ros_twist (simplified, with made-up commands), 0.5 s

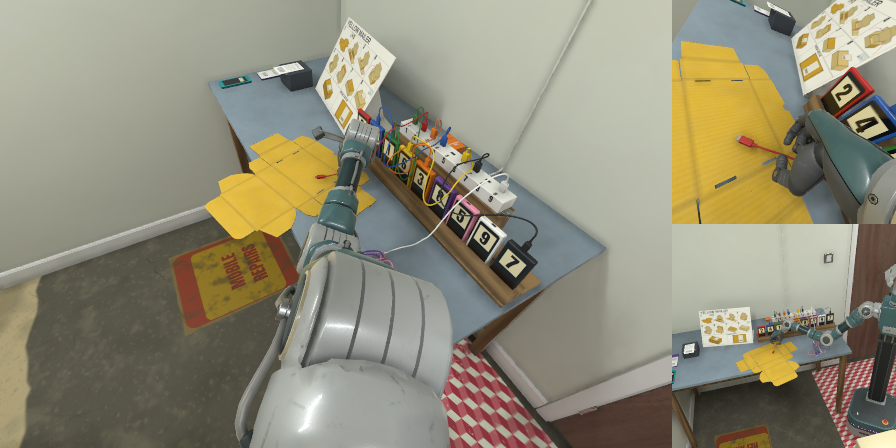R 183 -814 837, 20 2 -98, 11 -99 0, 7, tips 18 31 106, 18 63 108, 6 44 75, -10 40 66, -21 39 59. Base. Head -80 49. Camera 65 -84 1441, 12 -64 -76, -98 -18 0

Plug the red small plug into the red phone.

twist: {linear: {x: 0.069, y: 0.003, z: -0.051}, angular: {x: -0.01, y: 0.00, z: 0.10}}
gripper: {position: 0.007}
thumb: {thumb_x: 0.000, thumb_y: 0.000, thumb_z: 0.000}
index: {index_x: 0.000, index_y: 0.000, index_z: 0.000}
middle: {middle_x: 0.000, middle_y: 0.000, middle_z: 0.000}
ring: {ring_x: 0.000, ring_y: 0.000, ring_z: 0.000}
little: {little_x: 0.000, little_y: 0.000, little_z: 0.000}
cmd_vel: {linear: {x: 0.000, y: 0.000}, angular: {z: 0.000}}
head: {pan: 0.00, tilt: 0.00}
